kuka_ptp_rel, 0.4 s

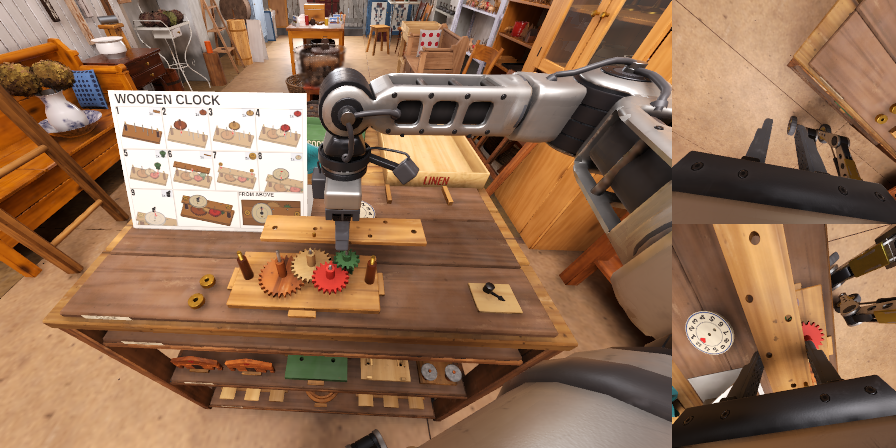R joints 91 46 -89 115 -89 91 4, 394 -161 147, 0 0 -100, -90 43 0, 56. L joints 94 74 -84 101 -87 99 -151, 414 391 188, 0 0 -100, 4 -100 0, 32. Torso joints 430. Base. Head -23 45. Camera 115 -32 465, 65 -27 -71, -39 -92 0

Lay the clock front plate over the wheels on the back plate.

R: PTP_REL {A1 -1.14, A2 -11.97, A3 -0.41, A4 -5.01, A5 -1.41, A6 -0.57, A7 6.43}
R: GRIP(46.3)
L: PTP_REL {A1 0.02, A2 -0.03, A3 0.02, A4 0.07, A5 0.00, A6 0.05, A7 0.09}
